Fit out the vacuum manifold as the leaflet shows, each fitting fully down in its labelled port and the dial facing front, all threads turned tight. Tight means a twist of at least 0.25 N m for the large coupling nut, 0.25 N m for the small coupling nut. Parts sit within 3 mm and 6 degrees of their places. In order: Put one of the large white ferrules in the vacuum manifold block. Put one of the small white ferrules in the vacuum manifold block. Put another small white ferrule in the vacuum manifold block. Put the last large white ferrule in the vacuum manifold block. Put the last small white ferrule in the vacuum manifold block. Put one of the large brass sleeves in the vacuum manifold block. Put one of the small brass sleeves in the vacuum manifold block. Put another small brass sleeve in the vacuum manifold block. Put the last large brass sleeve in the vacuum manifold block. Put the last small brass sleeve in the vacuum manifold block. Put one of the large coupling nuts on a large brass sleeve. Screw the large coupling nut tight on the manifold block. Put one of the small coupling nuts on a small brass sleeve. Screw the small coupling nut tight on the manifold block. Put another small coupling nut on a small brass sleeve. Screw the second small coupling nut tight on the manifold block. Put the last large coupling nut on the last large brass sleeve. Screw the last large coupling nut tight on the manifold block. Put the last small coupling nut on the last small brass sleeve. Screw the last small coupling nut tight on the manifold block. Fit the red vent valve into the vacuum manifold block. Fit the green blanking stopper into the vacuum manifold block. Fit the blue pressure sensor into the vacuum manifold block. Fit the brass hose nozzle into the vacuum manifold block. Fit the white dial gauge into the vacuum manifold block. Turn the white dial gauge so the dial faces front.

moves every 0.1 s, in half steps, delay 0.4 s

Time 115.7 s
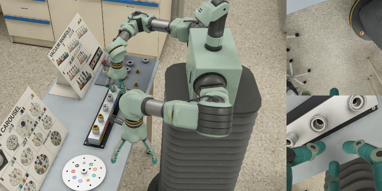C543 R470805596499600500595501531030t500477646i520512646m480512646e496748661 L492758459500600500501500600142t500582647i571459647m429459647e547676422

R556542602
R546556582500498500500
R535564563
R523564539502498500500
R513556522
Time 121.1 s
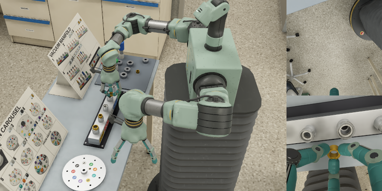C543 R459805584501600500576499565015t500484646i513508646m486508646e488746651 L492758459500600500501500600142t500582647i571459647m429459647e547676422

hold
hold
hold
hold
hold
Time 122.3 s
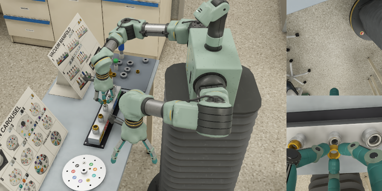C543 R454807575500600500572500569016t500484646i514507647m486508646e482746639 L492758459500600500501500600142t500582647i571459647m429459647e547676422

R504508502
R504518502
R504524502
R504524502500502500500m506497497
R504520502500510500500
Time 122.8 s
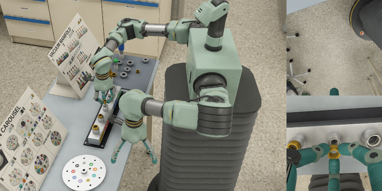C543 R454807575500600500572500569016t500484646i514507646m486508646e482746639 L492758459500600500501500600142t500582647i571459647m429459647e547676422

R504518502500520500500
R502512502498532500500t500505498i494497497
R502506502498544500500
R502502502500570500500m505497498e507530495
R504502502500588500500
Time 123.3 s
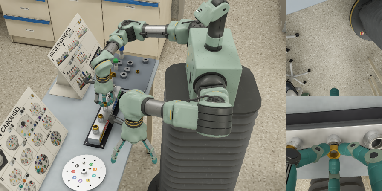C543 R454811575500600500574500567015t500484646i514507646m486508646e483749639 L492758459500600500501500600142t500582647i571459647m429459647e547676422

R502500500500576500500
hold
hold
hold
hold
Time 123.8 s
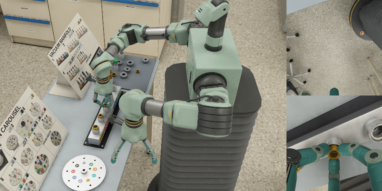C543 R454813575500600500595500532015t500484646i513508646m486508646e484754639 L492758459500600500501500600142t500582647i571459647m429459647e547676422

hold
Rt500503498i496497498m504497498
Rt500501499i499499499m501499499
Rt500499500i501500500m499500500
Rt500498500i502501500m498501500
Rt500497500i503502500m497502500
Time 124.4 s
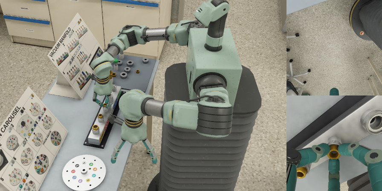C543 R454813575500600500598500519015t500484646i513508646m486508646e484756639 L492758459500600500501500600142t500582647i571459647m429459647e547676422

Rt500496500i503502500m497502500
Rt500497500i504502500m497502500
hold
Ri502501500m499501500
hold
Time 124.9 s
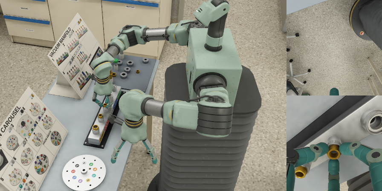C543 R454813575500600500598500519020t500481646i515509646m484509646e484756639 L492758459500600500501500600142t500582647i571459647m429459647e547676422

R504494502
R503480504
R503464508502502502500t500503500i497498500m503498500
R505452525503502504500i496498500m504498500
R507448545505502509500t500504500i496498500m504498500
R511452578507504511500t500504501i496498500m504498500
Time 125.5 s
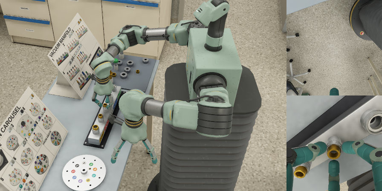C543 R454813575500600500598500519027t500478646i519511646m481511646e484756639 L492758459500600500501500600142t500582647i571459647m429459647e547676422

R513460606506504513500i496498500m504498500
R516470629508506515500t500504500i496498500m504498500
R517480639508506517500t500505500i496497500m504498500
R518488645510506517500t500505500i496497500m504498500
R518492647510504517500t500505500i496497500m504498500
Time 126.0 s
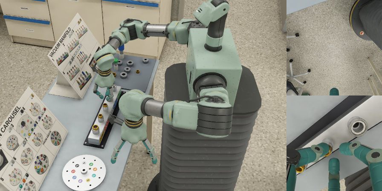C543 R454805581497600502598503518018t500483646i515509647m485508646e485750644 L492759459500600500501500600142t500582647i571459647m429459647e547676422

R518496647510504517500t500505500i495498500m504497500
R518500647510504517500t500505500i495498500m505497500
R518504647510506517500t500505500i495498500m505497500
R518508647510506517500t500503499i496497498m504498498
R519516641508506517500t500506497i493496496m507496496
